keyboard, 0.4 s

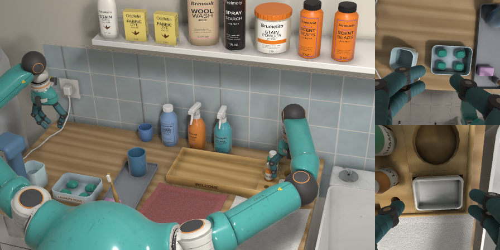R 281 1179 1515, 0 100 -1, 95 0 -32, 84, tips 0 -53 146, 12 49 147, -12 49 147. L -482 984 1591, 4 99 14, 95 0 -31, 31, tips 0 25 145, 12 -23 146, -12 -24 147. Base. Camera 1258, -3 54 84, 100 5 0

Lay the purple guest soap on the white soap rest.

R> a69 r38 w1 z2
